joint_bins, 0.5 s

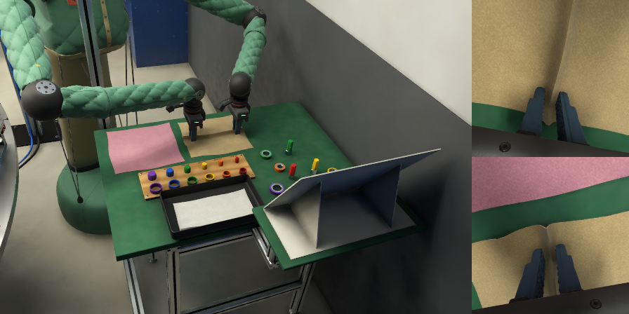R joints 73 12 -101 101 70 -79 20, 604 172 793, 0 0 -100, -95 30 0, 16. L joints 43 59 -62 112 63 -86 120, 658 345 793, 0 0 -100, -95 30 0, 16. Torso joints 725. Base. Camera 1679 -519 1771, -58 50 -64, 60 80 7

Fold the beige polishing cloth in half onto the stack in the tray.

128 128 128 128 128 128 128 25 128 128 128 128 128 128 128 25 128 128 128 128
